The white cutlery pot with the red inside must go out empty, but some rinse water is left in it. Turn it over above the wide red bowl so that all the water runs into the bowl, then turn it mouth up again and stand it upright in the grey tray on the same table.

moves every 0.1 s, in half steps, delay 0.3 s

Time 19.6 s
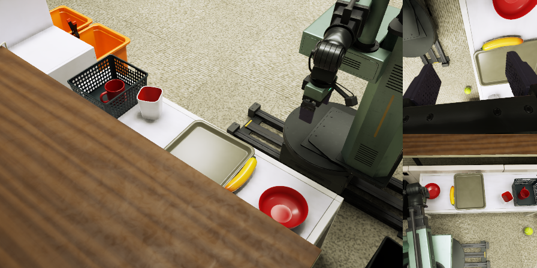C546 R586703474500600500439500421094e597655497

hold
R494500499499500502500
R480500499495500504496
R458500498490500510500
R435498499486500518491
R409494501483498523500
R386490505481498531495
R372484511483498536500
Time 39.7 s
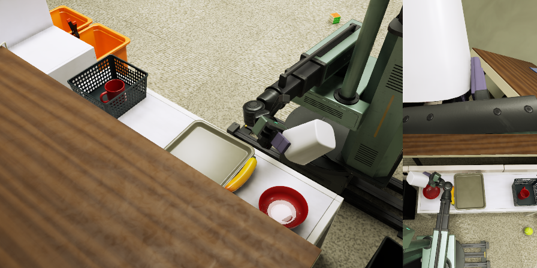C546 R563702433540485409428434479008e560710495

R525546500497496573500
R527546501497492573500
R528544503498490572500
R527542505496486571500
R523542508496482572500
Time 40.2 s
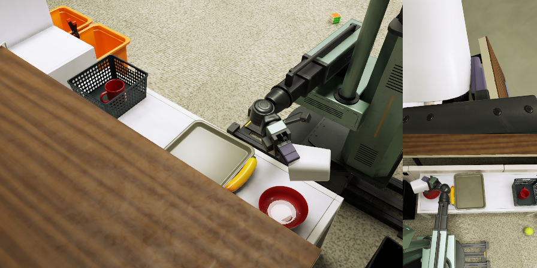C546 R569716433540512409490402482008e565710497

R506542514496486571500
R482540525498492572500
R448540538500502572500
R419536550504510573500
R399532557509514568500
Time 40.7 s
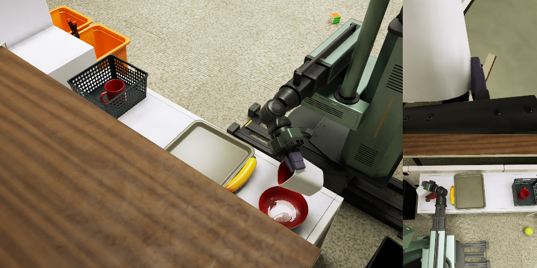C546 R573727436533536413558419488008e572709497

R388526561514516564500
R385522559517518554500
R383516558517522545500
R380512556515528535500
R381508554513532527500
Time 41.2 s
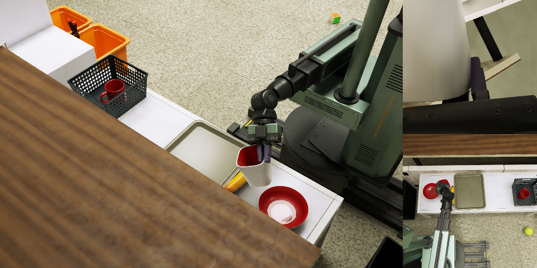C546 R545736453491555417594478475008e567709511

R388504549510532519500
R400502544508532511500
R417500537506530506500
R435500529504526502500
R456498519500518500500
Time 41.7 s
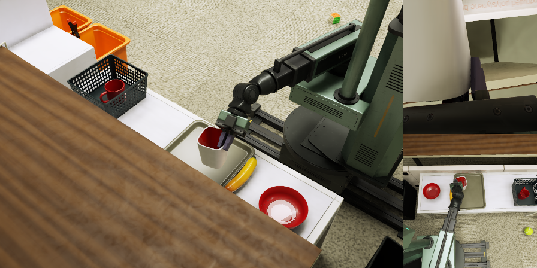C546 R517738466460558429588503452008e558710516

R472500510499512502500
R486500504
hold
hold
hold
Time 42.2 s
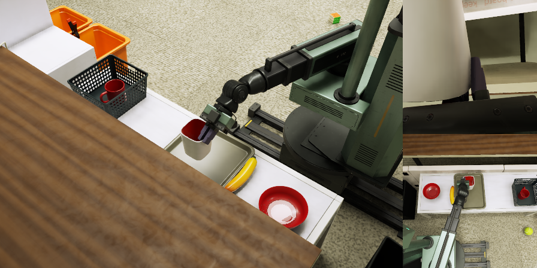C546 R503738472447558439578507438008e550709517

R500504500
R500514500e500514500
R500530500e500530500
R500544500e498540499
R500554500e497544496
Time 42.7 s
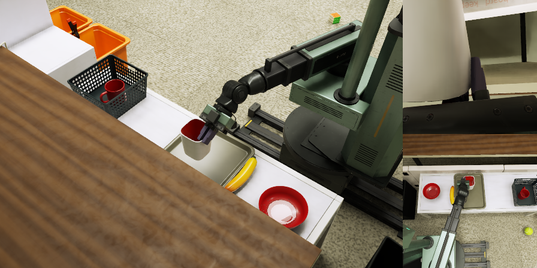C546 R503739473447558439578506438008e550710517

R500558500e497544496
R500554500e499542497
R500550500e500542500
R500550500496500503500e500542500
R500548500e500542500
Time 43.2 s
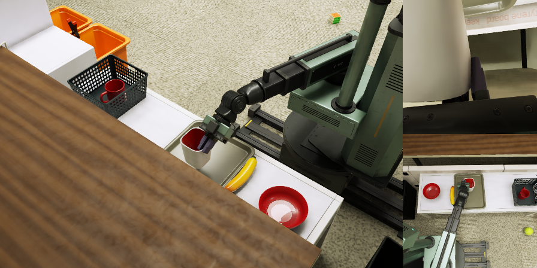C546 R503751473447560440578506438008e549721516

R500538500e503542504
R502522501e503526504
hold
R500500500
hold
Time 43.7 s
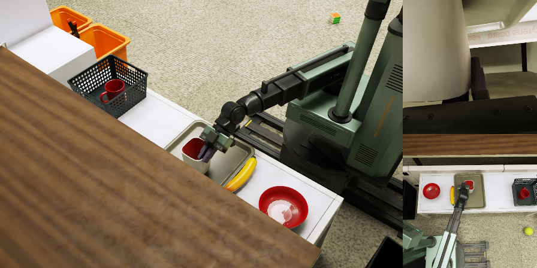C546 R503762473447558439578506438008e549733516

hold
R500500500500500500534
hold
hold
hold
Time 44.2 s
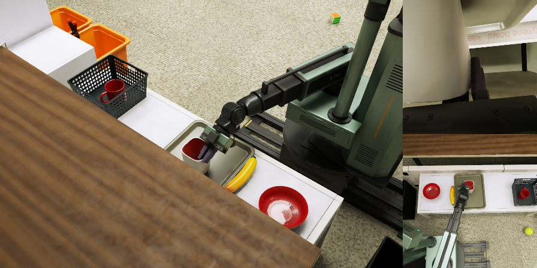C546 R503762473447558439578506438008e550734517

hold
hold
hold
hold
hold
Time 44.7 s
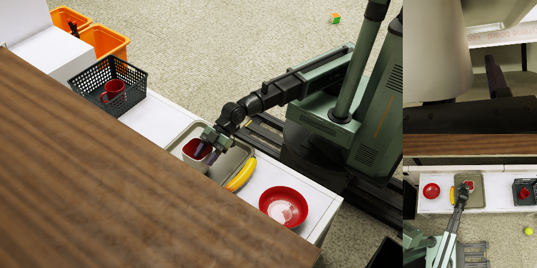C546 R503762473447558439578506438042e550734517

R500492500e498490499
R500476500e498476499
R500462500e500464500
R500450500e502458501
R500446500e503458504
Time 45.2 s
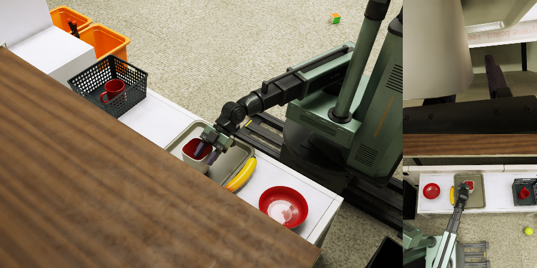C546 R503760473447558439578506438042e550732517

R500448500e502458501
R500450500e500458500
R500450500e500458500
R500450500e500458500
R500452500e500458500
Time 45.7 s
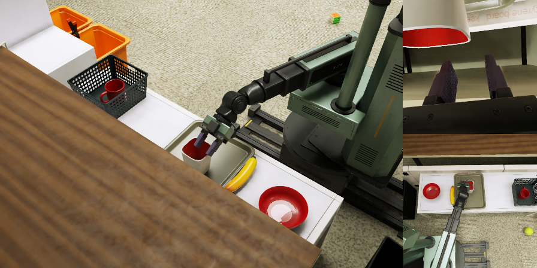C546 R503748473446557438578506438042e550722517

R500456500e498458499
R500466500e497460496
R500482500e497478496
hold
hold
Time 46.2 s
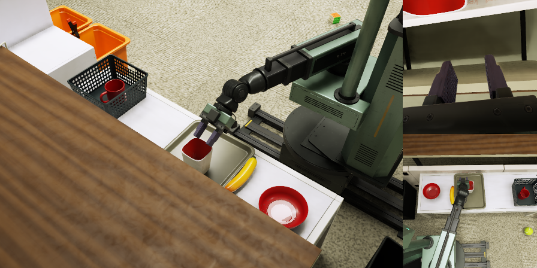C546 R503736473446558439578506438042e550709517

hold
hold
hold
hold
hold
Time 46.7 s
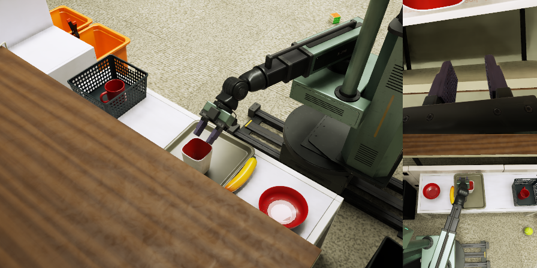C546 R503735473447558439578506438042e550707517

hold
hold
hold
hold
hold
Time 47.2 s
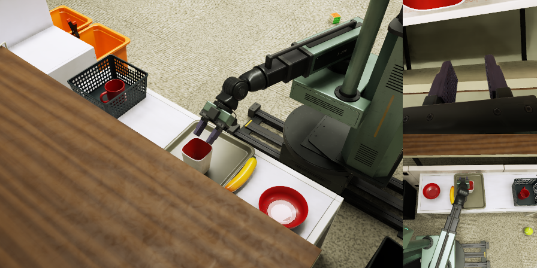C546 R503735473447558439578506438042e550707517

hold
hold
hold
hold
hold
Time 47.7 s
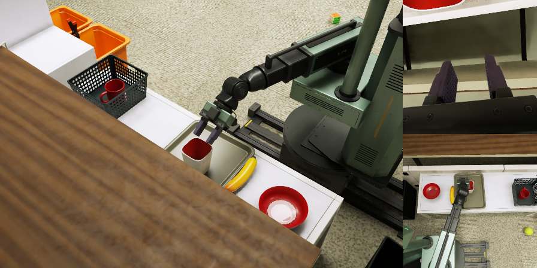C546 R503735473447558439578506438042e550707517

done
